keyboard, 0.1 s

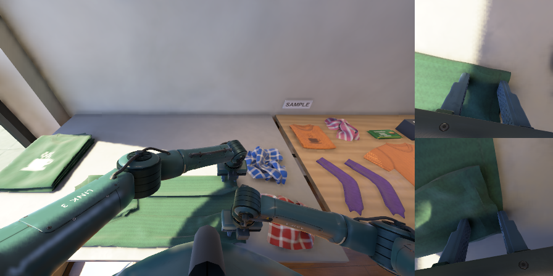R 99 586 190, 0 100 1, 100 0 0, 40. L 94 586 400, 1 99 17, 100 -1 1, 41. Base. Head 0 41. Camera 1403, 0 66 75, 100 0 0

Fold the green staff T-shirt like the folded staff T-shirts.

R> a1 x6 L> a1 x7
